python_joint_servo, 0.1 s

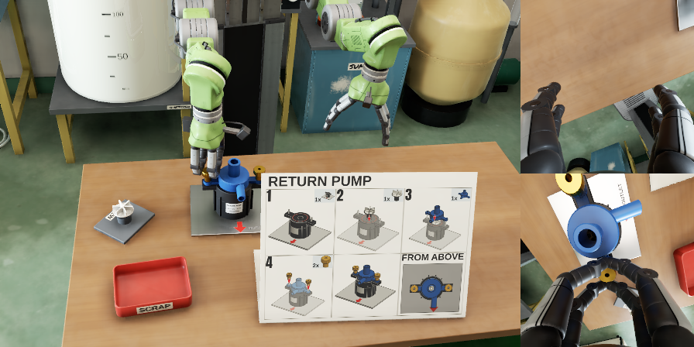R joints 11 10 73 30 60 -148 79, 569 -296 987, 0 0 -100, 86 -51 0, 0, tips 19 -3 145, 18 4 145, -18 3 145, -18 -4 146. L joints -9 -7 81 44 72 -154 133, 521 101 987, 2 -11 -99, -57 -82 8, 126, tips 18 74 147, 18 -74 147, -18 -74 147, -18 74 147. Torso joints 722. Base. Camera 1517 -556 1833, -70 29 -65, 33 94 5
right.servo_j([0.198, 0.173, 1.273, 0.519, 1.044, -2.578, 1.384])
right.gripper.move(0.000)
right.move_thumb(0.019, -0.003, 0.145)
right.move_index(0.018, 0.004, 0.145)
right.move_middle(-0.018, 0.003, 0.145)
right.move_ring(-0.018, -0.004, 0.146)
left.servo_j([-0.155, -0.123, 1.411, 0.765, 1.258, -2.690, 2.317])
left.gripper.move(0.126)
left.move_thumb(0.018, 0.074, 0.147)
left.move_index(0.018, -0.074, 0.147)
left.move_middle(-0.018, -0.074, 0.147)
left.move_ring(-0.018, 0.074, 0.147)
torso.move(0.722)
base.move(0.000, 0.000, 0.000)

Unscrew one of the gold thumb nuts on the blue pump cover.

right.servo_j([0.197, 0.173, 1.248, 0.553, 1.059, -2.593, 0.873])
right.move_thumb(0.018, 0.007, 0.140)
right.move_index(0.018, -0.012, 0.137)
right.move_middle(-0.018, -0.014, 0.137)
right.move_ring(-0.018, 0.015, 0.136)
left.servo_j([-0.154, -0.124, 1.403, 0.772, 1.255, -2.686, 2.313])
torso.move(0.723)
